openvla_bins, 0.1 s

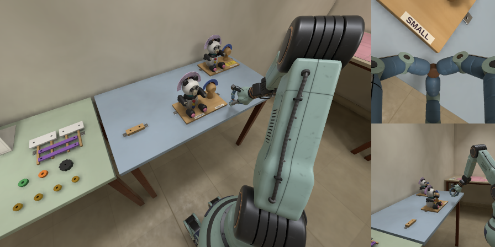R 272 -134 850, -35 9 93, 72 -61 33, 10, tips 0 -13 132, 12 6 132, -11 6 132. Base. Head -31 52. Camera 675, 0 -62 -79

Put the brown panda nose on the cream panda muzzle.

113 127 123 137 119 148 0 128 128 128 128 128 128 128 128 128 128 128 128 128 128
